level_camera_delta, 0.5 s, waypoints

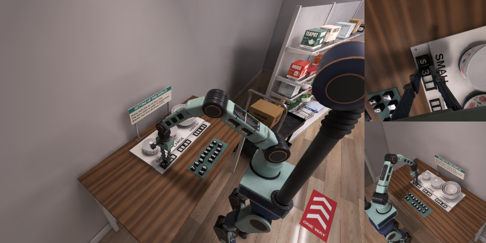R -97 881 726, 0 100 0, -80 0 60, 29. Base. Camera 944, 0 62 78, 100 -1 0

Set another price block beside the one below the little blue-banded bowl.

R500518500499500499510
